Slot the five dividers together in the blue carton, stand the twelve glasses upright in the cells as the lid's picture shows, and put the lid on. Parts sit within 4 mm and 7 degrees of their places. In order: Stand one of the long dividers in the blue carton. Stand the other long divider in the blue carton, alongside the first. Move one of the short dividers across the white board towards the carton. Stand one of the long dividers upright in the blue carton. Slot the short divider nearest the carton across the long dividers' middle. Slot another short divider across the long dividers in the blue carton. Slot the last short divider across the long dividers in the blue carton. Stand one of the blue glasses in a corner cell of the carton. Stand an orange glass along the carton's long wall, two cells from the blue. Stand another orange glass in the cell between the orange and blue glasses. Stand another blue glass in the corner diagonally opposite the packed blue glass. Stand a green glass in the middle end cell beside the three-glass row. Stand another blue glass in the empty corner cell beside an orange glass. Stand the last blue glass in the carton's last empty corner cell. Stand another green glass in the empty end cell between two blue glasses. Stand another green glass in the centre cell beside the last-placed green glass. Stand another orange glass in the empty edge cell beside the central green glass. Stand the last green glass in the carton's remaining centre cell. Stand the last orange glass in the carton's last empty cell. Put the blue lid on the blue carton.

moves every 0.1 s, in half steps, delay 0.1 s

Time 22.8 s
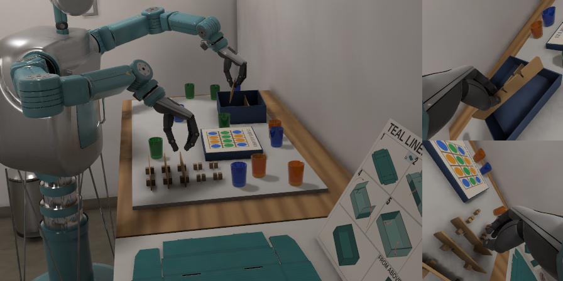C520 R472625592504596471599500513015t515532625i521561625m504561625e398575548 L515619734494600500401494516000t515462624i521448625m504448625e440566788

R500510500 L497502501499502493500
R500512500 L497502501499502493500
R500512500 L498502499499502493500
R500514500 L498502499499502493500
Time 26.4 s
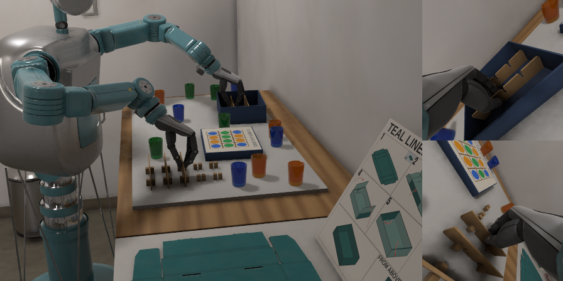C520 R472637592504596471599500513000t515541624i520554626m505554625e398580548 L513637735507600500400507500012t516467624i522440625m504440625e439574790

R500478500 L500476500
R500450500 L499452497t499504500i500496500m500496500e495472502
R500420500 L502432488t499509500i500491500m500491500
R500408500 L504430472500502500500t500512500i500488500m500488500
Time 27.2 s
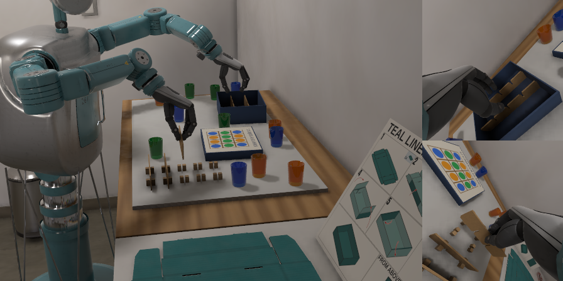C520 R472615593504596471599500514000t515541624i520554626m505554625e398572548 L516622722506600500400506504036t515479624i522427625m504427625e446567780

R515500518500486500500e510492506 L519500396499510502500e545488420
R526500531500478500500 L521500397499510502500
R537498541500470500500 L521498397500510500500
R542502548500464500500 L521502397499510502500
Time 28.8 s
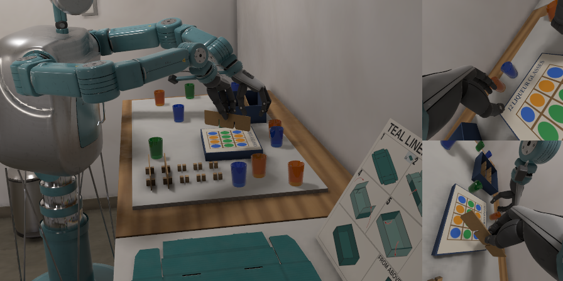C520 R506615631526596487545500589000t515541624i520554626m505554625e430575573 L526625666502600500402502521037t515479624i522427625m504427625e459571732

R548502550498460499500
R548504550498462499500
R546510549499464497500
R542516544501466498500
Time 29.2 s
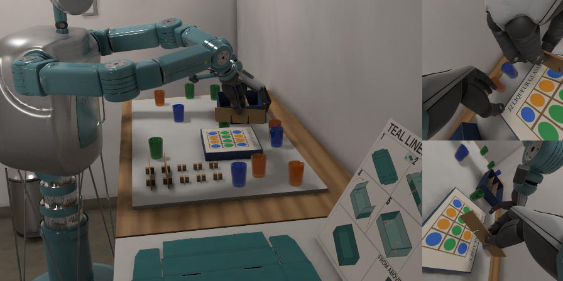C520 R516616642528596494518500598000t515541624i520554626m505554625e440578591 L526625666502600500402502521037t515479624i522427625m504427625e459571732

R533516532501474498500
R521514521498484499500
R510508508
R503502499498498499500
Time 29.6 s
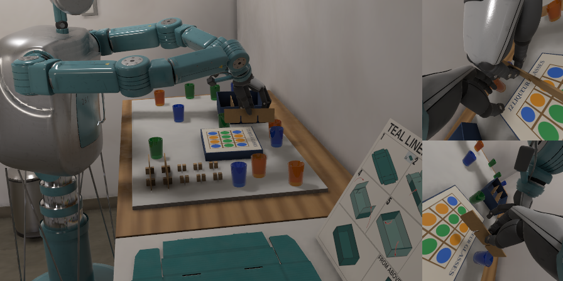C520 R522619648529596499502500600000t515541624i520554626m505554625e444578605 L526625666502600500402502521037t515479624i522427625m504427625e459571732

R502500497
hold
hold
B500503504
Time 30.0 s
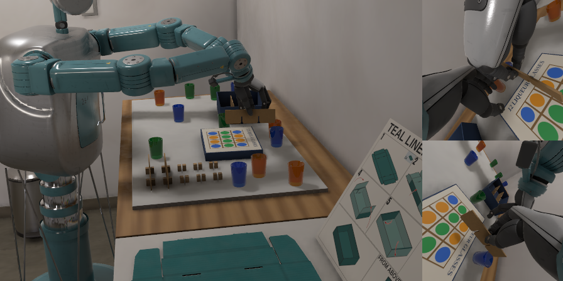C520 R522619648529596499501501600000t515541624i520554626m505554625e444578605 L526625666502600500402502522037t515479624i522427625m504427625e459571732

B498514515
Rt502513496i500491496 B494530530
B491544544
B490552553
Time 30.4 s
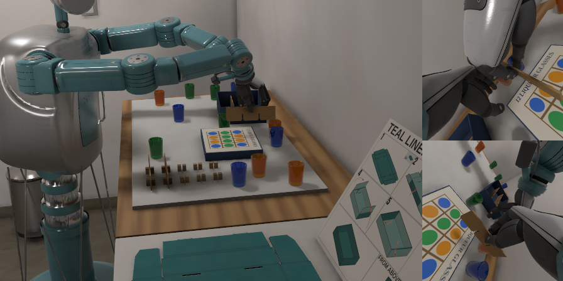C520 R524619660529596501497500600000t515541625i521554626m505554625e447578615 L527625679502600500401502517037t515479624i522427625m504427625e457571742

B490554555
B490551551
B491542542
B494529530
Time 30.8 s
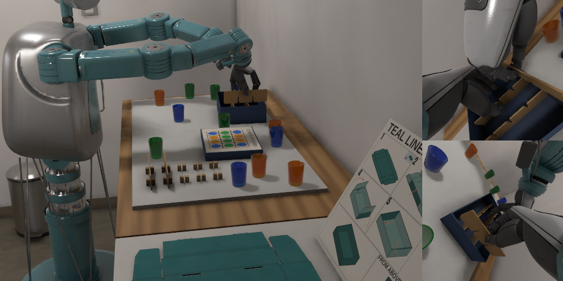C520 R521619717529596505479501598000t515541625i521554625m505554625e454578661 L521625736502600500400502499037t515479624i522427625m504427625e440571788

B498513514
hold
hold
R498500499502500501500
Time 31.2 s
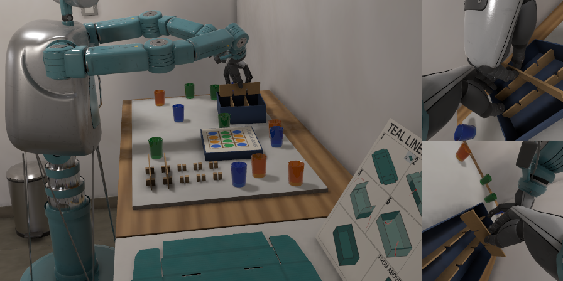C520 R520619728529596506476501597000t515541625i521554625m505554625e455578667 L519625747502600500400502496037t515479624i522427625m504427625e437571793

R497498505
hold
hold
hold
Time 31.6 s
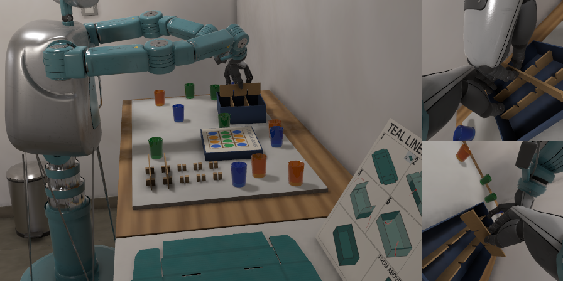C520 R519619728528596507476500597000t515541625i521554625m505554625e455578667 L519625747502600500400502496037t515479624i522427625m504427625e437571793

hold
R500502500503500499500 L499510502
R498506499504500497500 L497518501
R498508499504498497500 L497524501
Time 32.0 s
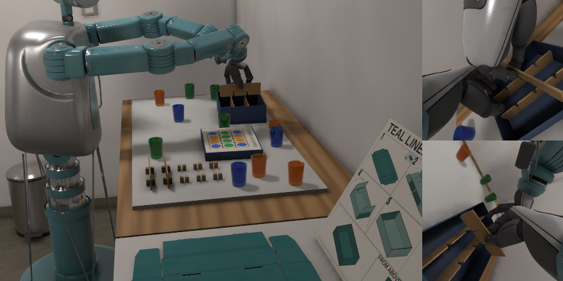C520 R519619728529595508476499597000t515541625i521554625m505554625e455579665 L519627747502600500400502496037t515479624i522427625m504427625e437572793

R497508501505498498500 L497522501
R500512500
R500518500501502498500 L500504500
R500516500500512500500
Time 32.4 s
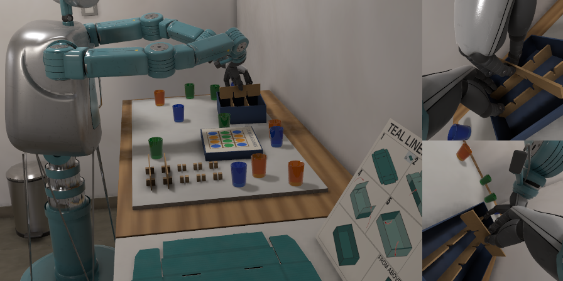C520 R519621728530595511475497597000t515541625i521554625m505554625e455581663 L518630747502600500400502496037t515479624i522427625m504427625e437573794

R499512502500524500500
R500510500500528500500
R497508501500524500500t503513495m500495497
R499504502500514500500
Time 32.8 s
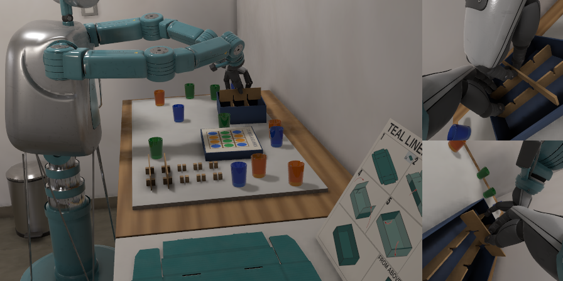C520 R519624728531595506491497600000t515541625i521554625m505554625e455583657 L518630747502600500400502496037t515479624i522427625m504427625e437573794

R500502500
hold
hold
L500502500
L500506500
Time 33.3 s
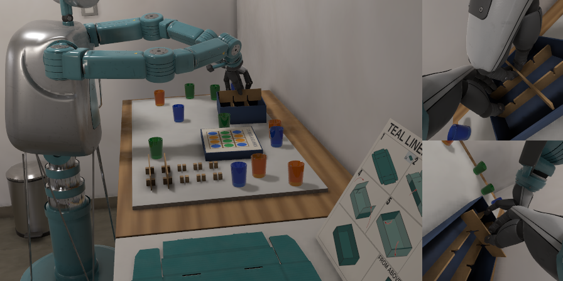C520 R519624728531595504495497600000t516541625i521554625m505554625e455583656 L518630747502600500400502496037t515479624i522427625m504427625e437573794

L500508500
L500508500
L500508500
L500508500
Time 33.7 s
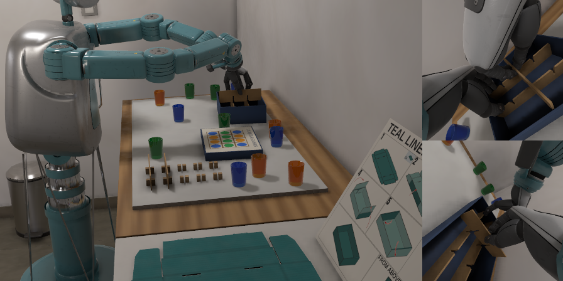C520 R519624728531595504495497600000t516541625i521554625m505554625e455583656 L518632747502600500400502496037t515479624i522427625m504427625e437574793

L500508500
L500510500
hold
Li499499501
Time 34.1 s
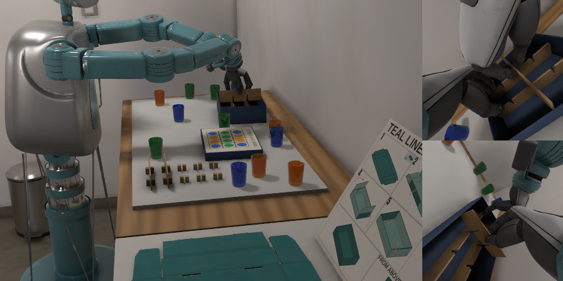C520 R519624728531595504495497600000t516541625i521554625m505554625e455583656 L518632747503600500400503495037t515479624i521428625m504427625e437574794

Lt499500501
L499510502
hold
Lt500501501
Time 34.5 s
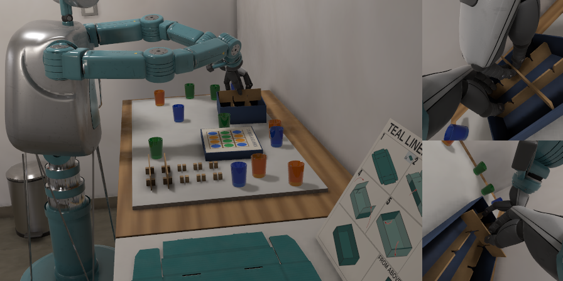C520 R519624728531595504495497600000t516541625i521554625m505554625e455583656 L518632747502600500400502496037t515478624i521427626m504427625e437575794

Lt500502500
hold
hold
L502512501501500503500t499502500
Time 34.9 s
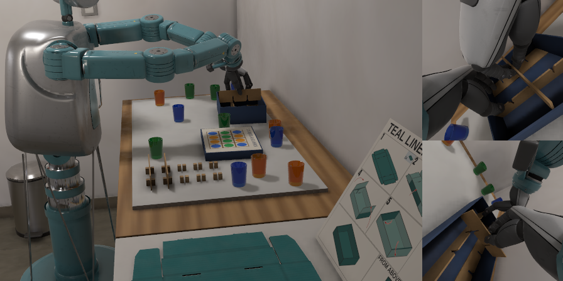C520 R519624728531595504495497600000t516541625i521554625m505554625e455583656 L518632747502600500400502496037t515479624i520427626m504427625e437575793

Li501500500
Lt499502501
hold
hold
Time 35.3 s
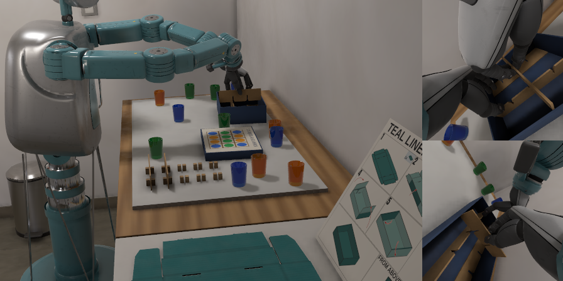C520 R519624728531595504495497600000t516541625i521554625m505554625e455583656 L518632747500600500400500495037t515479624i521427626m504427625e438575793

L501514503
L501516503501500503500
Lt500502500
Rt501513495
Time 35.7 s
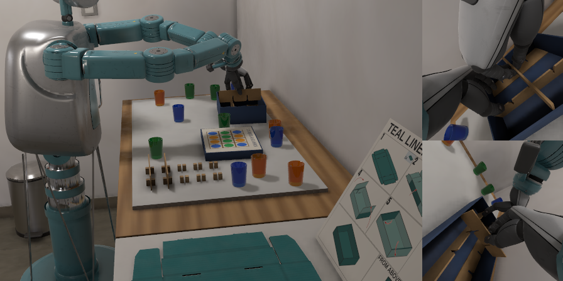C520 R519624728531595504495497600000t516541625i521554625m505554625e455583656 L518632747500600500400500495037t515479625i521427626m504427625e438575792

hold
hold
L499516502
L499518502502502501500
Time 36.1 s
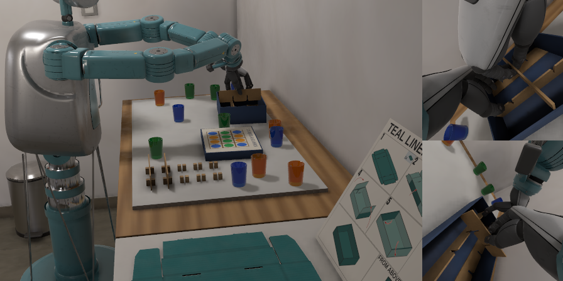C520 R519624728531595504495497600000t516541624i521554625m505554625e455583656 L518632747499600500400499495038t515480624i521427626m504427625e438575792

hold
hold
hold
R502484501 L501512503500500500500
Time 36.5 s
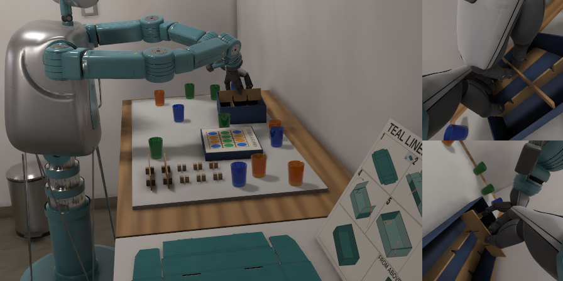C520 R519624728531595504495497600000t516541624i521554625m505554625e455583656 L518633747498600500400498496038t515479624i521427626m504427625e438575792

R503468499 L499508502t499502501
R501460489 L499502502
R499462472 L499496502
R496474441e495484447 L502488501
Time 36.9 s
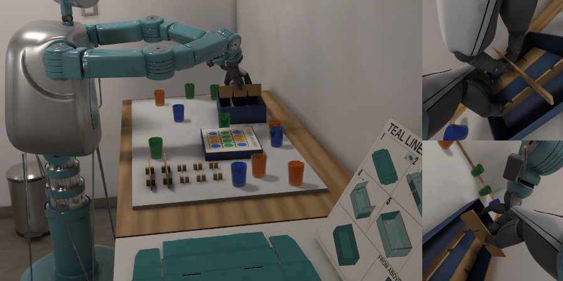C520 R519619728532595504494497600000t516541624i521554625m505554625e455580656 L518632747498600500400498496039t515481625i521427626m504427625e438575792

R490490412e487494417 L502478501t500496500i500504500m500502500
R473498400e477502398 L501474498t500490499i500510499m500508500
R455500404 L499476497t501495499i500504499m500503500
R434500417 L498486499t501493499i500504499
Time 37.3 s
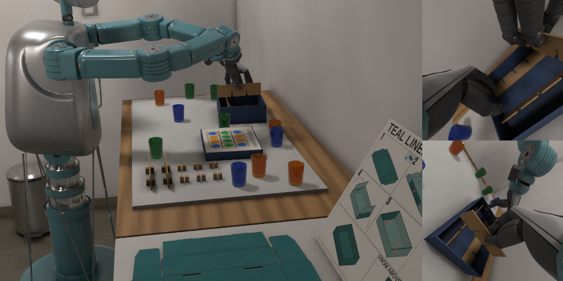C520 R515615709532595504495497600000t516541624i521554625m505554625e450579634 L518628747498600500400498496029t515476625i521433625m504431625e437573792

R417502431 L498492499t500499500i500501500m500502500
R407502441 L493496487t500497500i500503500m500504500
R404502446e440496411 L486498472t500497500i500503500
R400504453 L481500460501500498500t500496500i500504500m500505500
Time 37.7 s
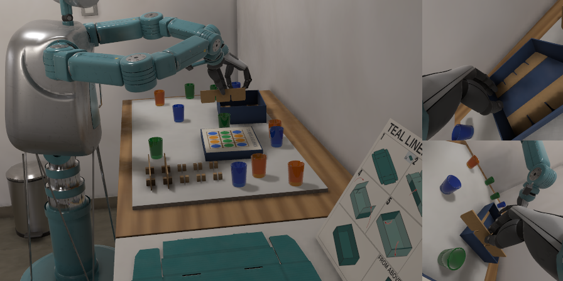C520 R500615696532595504495497600000t516541624i521554625m505554625e442580618 L518626746498600500400498496024t515473624i521434625m504433625e437572792

R398508461 L479502456t500498500i500501500m500501500e500490484
R398512473500498504500 L480502459499500497500t500496499i500502500m500501500e499486486
R404514483499498506500 L481500464t500499500m500502500e501492487
R421514490 L488500480t500498500m500501500
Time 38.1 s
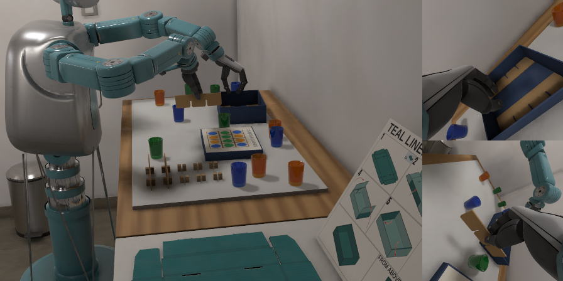C520 R477617687531595504494497600000t516541624i521554625m505554625e427580601 L513627737500600500400500496017t515469624i521438625m504436625e438570788

R442512493498500503500 Lt500494499i499503499m500503499
R468506496 Lt500501500i500499500m500501500
Lt500496499i500502500m500502500
Lt500503501i500499501m500500501
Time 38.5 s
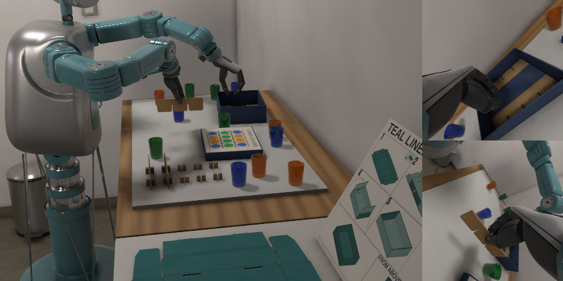C520 R466619686530595503494498600000t516541624i521554625m505554625e423580598 L512626735500600500400500496011t516466623i521439624m504439625e438570788

Lt500498500m500499500
Lt500502501m500499500
R500512500500498500500 L500502491502500497500t500497500i500505500m500505500
R498530499 L499502477502500492500t500497500i500505500m500505500
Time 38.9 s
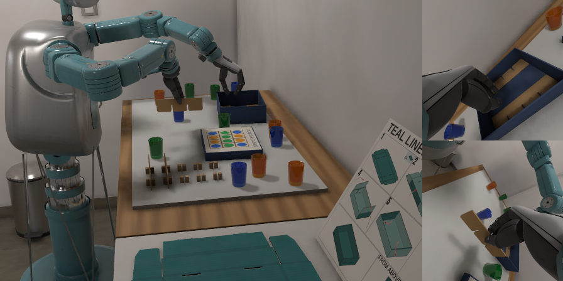C520 R466619686529596504494498600000t516541624i521554625m505554625e423580598 L512626735500600500400500496013t515467624i521439625m504438625e438570788

R498548499 L496510466501500489500t500496500i500505500m500505500
R500560500 L495524468500498488500t500496500i500505500m500505500
R500560500 L497538477i500505500m500505500
R500552500 L499546490t500496500i500506500m500505500
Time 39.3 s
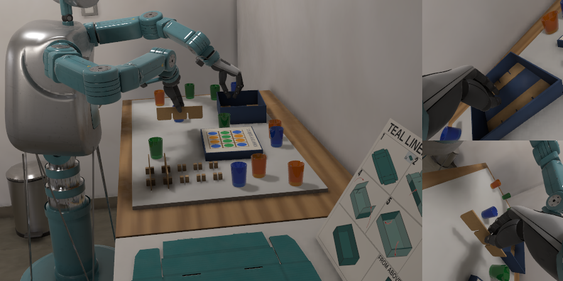C520 R466630686529596504493498600000t516541624i521554625m505554625e422584598 L512630729507600501400507495002t516462624i521445626m504445625e438572784

R500540500 L501546498501500498500t499496500m500504500
R500526500 L500540500
R500516500 L500532500t500499500i500503499
L500526500t501494498i500505498m500502499
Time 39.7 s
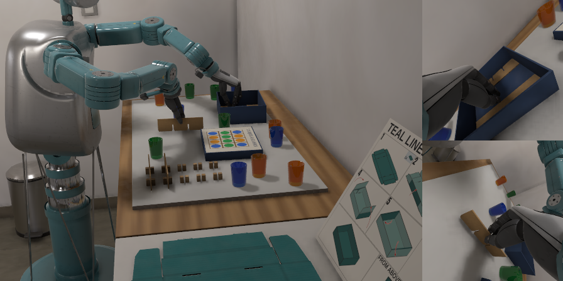C520 R466637686529596504493498600000t516541624i521554625m505554625e422586598 L512639728508600501400508495000t515460625i521448626m504449625e439577783

L500518500t501491497i499507497m500503498e499502497
L500508500t500496499i500503499m500501500
Lm500501500
Lt501497499i500503499
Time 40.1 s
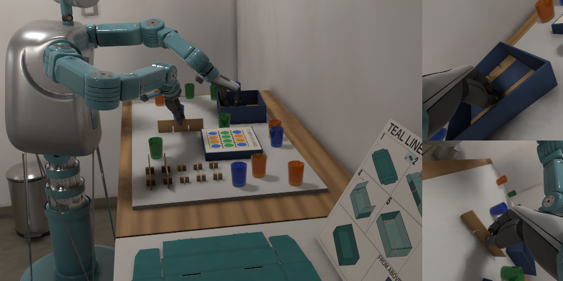C520 R466637686529596504493498600000t516541624i521554625m505554625e422586598 L512642728508600501400508496000t515459624i522449626m504450625e439578783

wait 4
Rt501510497i499493498m500497499
Rt500503499i500498499m500499500
Rt500499500i500501500m500501500
Rt500499500m500501500
Rt500498500i500502500m500502500
Rt500498500i500502500m500503500 Lt500497499
Rt500494500i500506500m500506500
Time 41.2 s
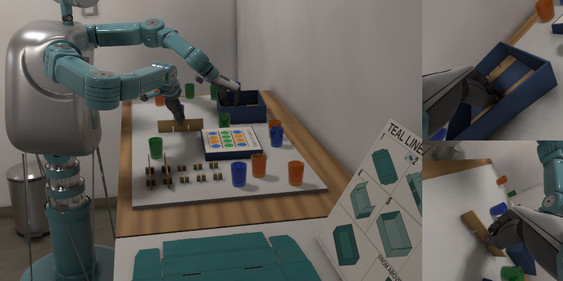C520 R466637686529596504493498600003t515538625i521556626m504556625e422586598 L512642728508600501400508495000t515459624i522449626m504451625e439578783

Ri500505500m500504500
Li499502499
hold
hold
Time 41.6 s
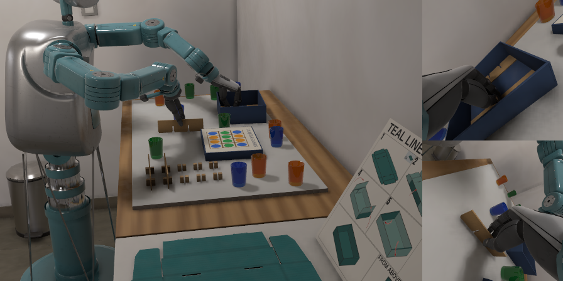C520 R466637686529596504493498600013t515533625i522561625m504560625e422586598 L512642728508600501400508495000t515459624i521449626m504451625e439578783

Li500503499
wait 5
L500502500
hold
L500504500
Lt501497499
Lt501495498i499505498m500501499
Lt502490497i499508497m500502498
Lt502488495i499509496m500503498
L503502502
L509502500t501497499i500503499m500501500
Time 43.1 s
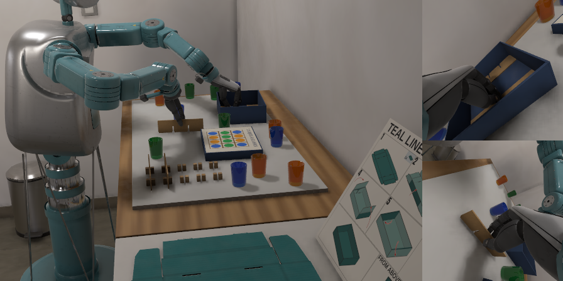C520 R466637686529596504493498600013t515533625i522561625m504560625e422586598 L512642728508600501400508495000t515457624i521450625m504451624e439578783

L513502501t501500500i500501500m501500501
L514502499m501500500
L513502501t501497499i499503499
Lt501491496i499507497m500502498
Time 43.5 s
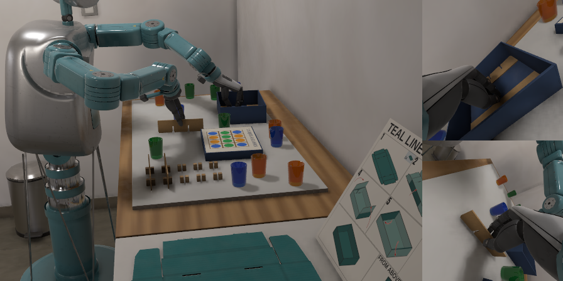C520 R466637686529596504493498600013t515533625i522561625m504560625e422586598 L514642728508600501400508495000t515459624i522449626m504451625e439579781

L502502501t501489495i499508496m500503498
Lt500497499i500503499m500501500
Lt500499500i500501500m500500501
Lt501500500
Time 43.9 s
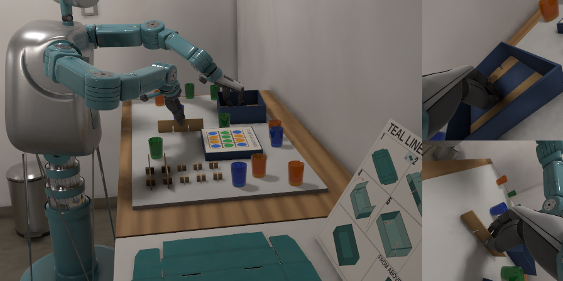C520 R466637686529596504493498600013t515533625i522561625m504560625e422586598 L515642728508600501400508495000t514458623i522449626m504451625e439579781

L490496501500500504500t500499499
L483492502497500510500
L480494503498500512500m500500499
L482500504499500511500
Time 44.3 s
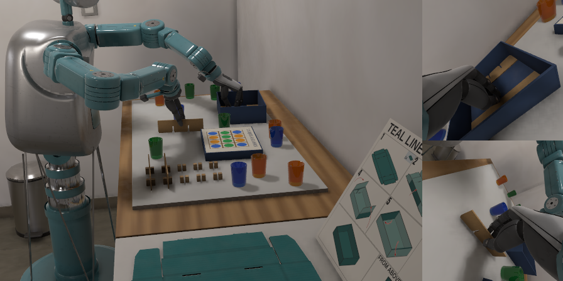C520 R466637686529596504493498600013t515533625i522561625m504560625e422586598 L512641729504600500400504495000t514459623i522449626m504451625e439578782

L487504502
L496506500
L500506500t501498500
L500506500i499502499
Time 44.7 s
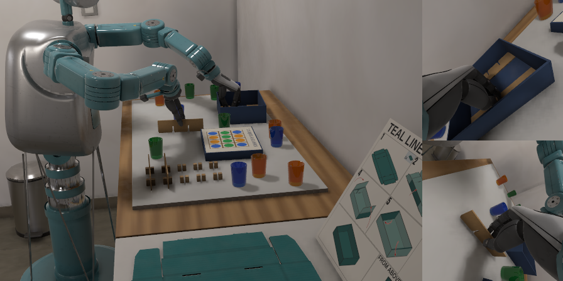C520 R466637686529596504493498600013t515533625i522561625m504560625e422586598 L510642729500600500400500495000t514459623i522450626m504451624e439578783

Lt501497500
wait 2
Lt501493498i499505498m500502500
Lt502488496i499508497m500504499
L504504500t502488496i499509496
L509502500
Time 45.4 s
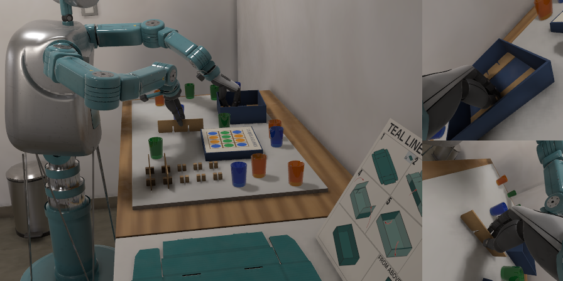C520 R466637686529596504493498600013t515533625i522561625m504560625e422586598 L510642729501600499400501496000t514458623i521450625m504451625e439578783

L513502501
L518502501
L515502502
hold
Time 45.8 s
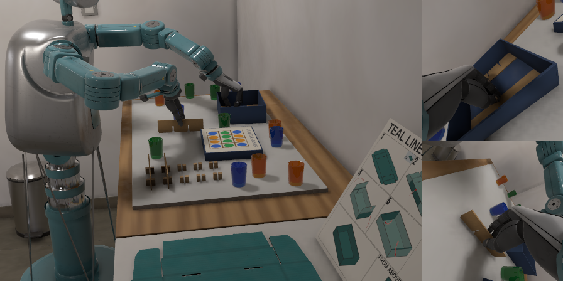C520 R466637686529596504493498600013t515533625i522561625m504560625e422586598 L513642729500600500400500495000t514457623i522450625m504452625e439580780

hold
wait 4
Lt502493498i499506498m500501499
Lt501499500i500502500m500499500
hold
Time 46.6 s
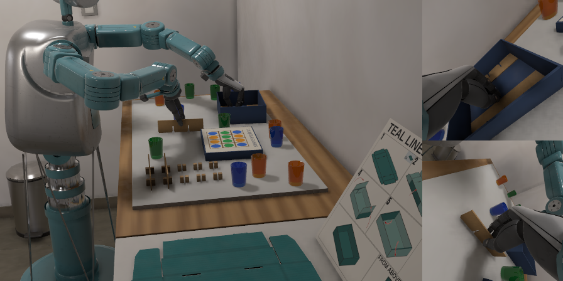C520 R466637686529596504493498600013t515533625i522561625m504560625e422586598 L514642729500600500400500495000t514457623i522449625m504451625e439580780

Lt501500499i500502499
Lt501497498i499504498m500502499
Lt501493497i499506497m501503498
Lt501498500i500500499m500501500
